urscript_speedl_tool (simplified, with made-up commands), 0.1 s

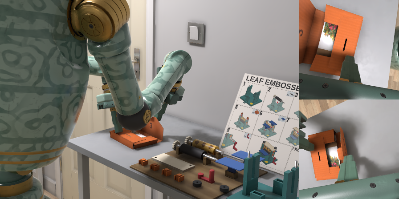R 32 485 1516, -28 93 21, 79 10 61, 0. L -99 520 1490, 16 94 -31, -79 -7 -61, 0. Camera 558, 0 27 96, 100 -1 0

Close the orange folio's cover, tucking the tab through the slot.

right: speedl(in_tool([-0.030, -0.002, 0.100, 0.18, 0.01, 0.23]), a=5)
right: rq_move(255)
left: speedl(in_tool([0.000, 0.000, 0.000, 0.00, 0.00, 0.00]), a=5)
left: rq_move(255)
